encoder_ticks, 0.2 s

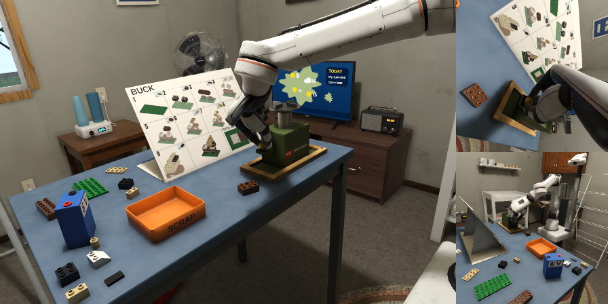R joints -27 5 100 -69 76 19, 600 92 97, -7 -51 -86, 99 -11 -1, 8, tips 23 46 176, 22 88 178, 9 62 94, -14 58 83, -30 59 75. Torso joints 251. Base. Camera 57 679 398, 71 -60 -37, -67 -74 -9
1738,2101,3183,1261,2910,2266,8,23,46,176,22,88,178,9,62,94,-14,58,83,-30,59,75,251,0,0,2048

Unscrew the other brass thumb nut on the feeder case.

1780,1995,3300,1391,2663,2142,0,22,58,173,24,73,174,9,63,90,-15,59,80,-30,60,72,251,0,0,2048
